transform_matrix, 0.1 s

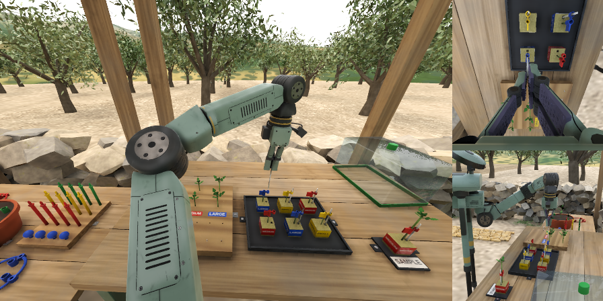R 600 -333 194, 2 4 -100, -92 39 0, 2. Base. Camera 241 -32 478, 83 -32 -46, -35 -94 0
matrix: -0.388 -0.921 0.018 0.600 -0.921 0.388 0.040 -0.333 -0.044 -0.001 -0.999 0.194; gripper: 0.002
base: 0.000 0.000 0.000

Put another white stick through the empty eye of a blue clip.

matrix: -0.388 -0.921 0.015 0.600 -0.921 0.388 0.032 -0.332 -0.035 -0.001 -0.999 0.192; gripper: 0.000
